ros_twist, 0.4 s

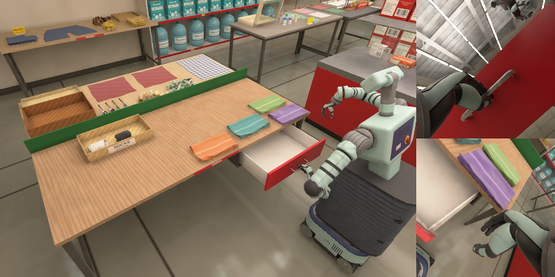R 444 -116 831, -34 0 -94, 94 0 -34, 30, tips 12 18 104, 18 61 105, 3 61 105. L 343 238 634, 93 -8 -36, -36 3 -93, 0, tips 13 -38 103, 18 -43 106, 4 -36 102. Base. Camera -214 1388 1814, 62 -45 -64, -59 -81 0

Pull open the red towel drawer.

right_twist: {linear: {x: 0.000, y: 0.000, z: 0.000}, angular: {x: 0.00, y: 0.00, z: 0.00}}
right_gripper: {position: 0.030}
right_thumb: {thumb_x: 0.000, thumb_y: 0.000, thumb_z: 0.000}
right_index: {index_x: 0.000, index_y: 0.000, index_z: 0.000}
right_middle: {middle_x: 0.000, middle_y: 0.000, middle_z: 0.000}
left_twist: {linear: {x: -0.026, y: 0.000, z: 0.000}, angular: {x: 0.00, y: -0.01, z: -0.05}}
left_gripper: {position: 0.000}
left_thumb: {thumb_x: 0.000, thumb_y: 0.000, thumb_z: 0.000}
left_index: {index_x: 0.000, index_y: 0.000, index_z: 0.000}
left_middle: {middle_x: 0.000, middle_y: 0.000, middle_z: 0.000}
cmd_vel: {linear: {x: 0.000, y: 0.000}, angular: {z: 0.000}}
